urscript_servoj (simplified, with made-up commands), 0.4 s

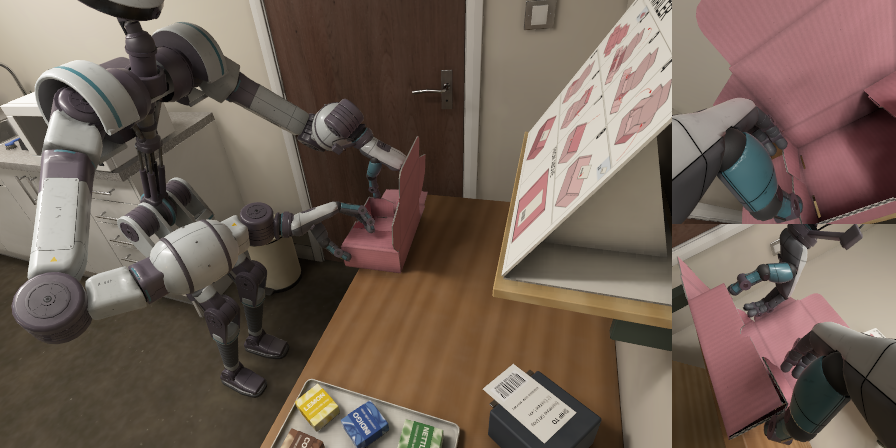R joints 62 54 -72 123 -22 -40 54, 674 -85 919, 73 4 -69, 49 66 56, 72, tips 22 12 154, 30 103 154, 6 104 154. L joints 55 30 -38 115 18 -96 50, 701 134 928, 1 0 -100, -99 -15 -1, 70, tips 20 -11 153, 29 -101 154, 6 -102 155. Torso joints 492. Base. Camera 1068 -832 1576, -42 70 -58, 90 40 -16
right: servoj([1.0737, 0.9346, -1.2529, 2.1501, -0.3846, -0.7028, 0.9383])
right: rq_move(102)
right: set_thumb([0.022, 0.012, 0.154])
right: set_index([0.030, 0.103, 0.154])
right: set_middle([0.006, 0.104, 0.154])
left: servoj([0.9585, 0.5316, -0.6585, 2.0071, 0.3070, -1.6729, 0.8802])
left: rq_move(104)
left: set_thumb([0.020, -0.011, 0.153])
left: set_index([0.029, -0.101, 0.154])
left: set_middle([0.006, -0.102, 0.155])
set_torso([0.492])
set_base([0.000, 0.000, 0.0000])

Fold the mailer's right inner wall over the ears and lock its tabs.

right: servoj([1.2115, 0.9454, -1.3610, 2.1114, -0.1826, -0.6268, 0.7701])
right: rq_move(117)
right: set_thumb([0.021, 0.011, 0.154])
right: set_index([0.030, 0.094, 0.154])
right: set_middle([0.006, 0.096, 0.154])
left: servoj([0.9493, 0.5327, -0.6654, 1.9961, 0.2953, -1.6550, 0.8817])
left: rq_move(108)
left: set_thumb([0.021, -0.014, 0.153])
left: set_index([0.030, -0.102, 0.155])
set_base([0.000, 0.000, 0.0001])
